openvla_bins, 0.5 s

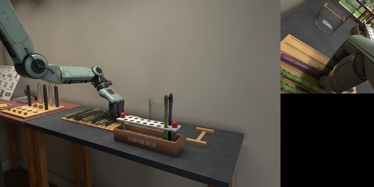R -126 128 1085, 4 99 16, 80 7 -60, 0, tips 19 43 149, 22 68 150, 8 52 87, -13 49 77. Base. Camera 354, 0 -98 -18

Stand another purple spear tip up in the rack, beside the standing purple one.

136 124 122 128 128 128 0 128 128 128 128 128 128 128 128 122 128 129 124 128 128 128
